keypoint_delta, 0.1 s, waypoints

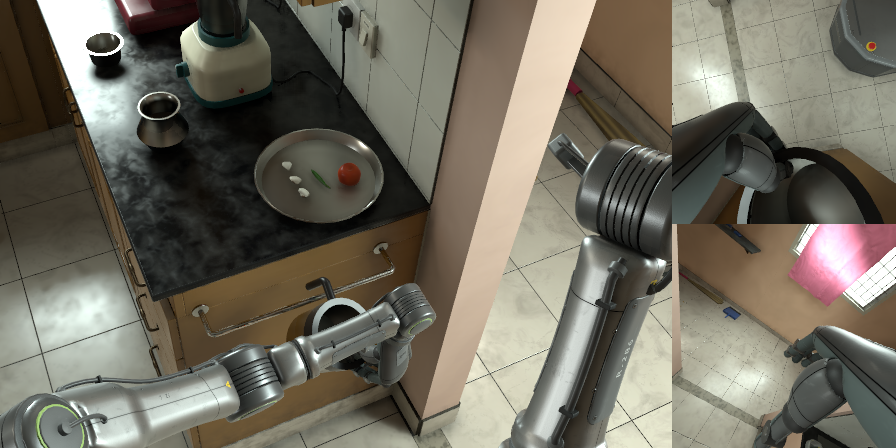R 339 647 457, 0 100 0, 91 0 42, 114, tips 18 -13 147, 25 124 148, 5 125 149, -15 125 145, -33 123 122. L 99 1438 840, -60 68 43, -47 -73 50, 0, tips 16 -49 146, 21 -64 148, 5 -64 148, -15 -61 145, -32 -63 130. Camera 2166, 3 77 64, 100 -4 0

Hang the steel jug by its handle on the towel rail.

R500499500500501500500501500 L483532514500499500500499500t504480492i503521490m500507496r500500500l500499500
